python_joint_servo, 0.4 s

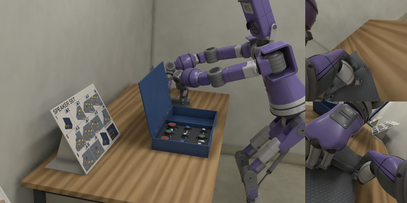R joints 99 37 -91 47 127 -58 -81, 608 -230 15, 0 1 -100, 28 96 1, 1, tips 18 43 120, 22 59 125, 4 59 125, -12 56 122. L joints 93 -13 -81 37 98 -62 -68, 495 -204 15, 0 0 -100, 29 96 0, 28, tips 15 -23 124, 21 -68 125, 4 -64 125, -12 -58 122. Torso joints 410. Base. Camera 647 2037 771, 2 -95 -32, -100 -4 4
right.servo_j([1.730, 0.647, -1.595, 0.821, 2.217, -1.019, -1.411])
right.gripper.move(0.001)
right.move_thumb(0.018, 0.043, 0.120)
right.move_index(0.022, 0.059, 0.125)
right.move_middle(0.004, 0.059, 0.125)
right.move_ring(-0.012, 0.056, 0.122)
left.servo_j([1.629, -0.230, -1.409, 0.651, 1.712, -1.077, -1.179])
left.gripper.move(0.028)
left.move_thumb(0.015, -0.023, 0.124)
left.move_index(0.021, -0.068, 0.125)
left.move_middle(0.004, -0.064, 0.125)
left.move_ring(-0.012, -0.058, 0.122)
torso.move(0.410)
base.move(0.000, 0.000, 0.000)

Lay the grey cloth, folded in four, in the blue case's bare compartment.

right.servo_j([1.724, 0.638, -1.595, 0.803, 2.218, -1.023, -1.421])
right.gripper.move(0.000)
right.move_thumb(0.019, 0.059, 0.113)
right.move_index(0.020, 0.044, 0.120)
right.move_middle(0.004, 0.050, 0.122)
right.move_ring(-0.012, 0.054, 0.121)
left.servo_j([1.626, -0.236, -1.408, 0.630, 1.713, -1.078, -1.193])
left.gripper.move(0.015)
left.move_thumb(0.015, -0.031, 0.124)
left.move_index(0.021, -0.062, 0.125)
left.move_middle(0.004, -0.058, 0.125)
left.move_ring(-0.012, -0.048, 0.121)
